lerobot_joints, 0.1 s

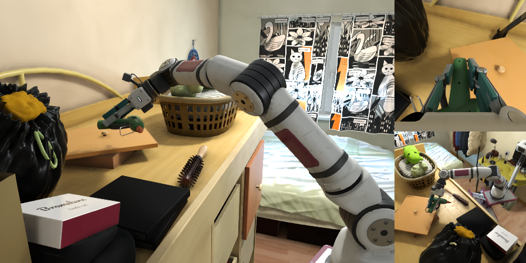R joints 52 40 -55 70 85 66 103, 436 -706 155, 63 -52 -58, -64 -77 -2, 32. Torso joints 501. Camera 916 145 402, -68 -67 -29, -70 72 -1
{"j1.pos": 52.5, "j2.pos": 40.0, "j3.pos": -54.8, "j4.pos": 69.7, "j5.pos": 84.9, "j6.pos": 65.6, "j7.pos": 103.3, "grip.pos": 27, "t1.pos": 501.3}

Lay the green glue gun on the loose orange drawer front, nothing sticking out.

{"j1.pos": 55.6, "j2.pos": 44.5, "j3.pos": -56.6, "j4.pos": 63.3, "j5.pos": 85.7, "j6.pos": 61.6, "j7.pos": 111.6, "grip.pos": 19, "t1.pos": 501.7}
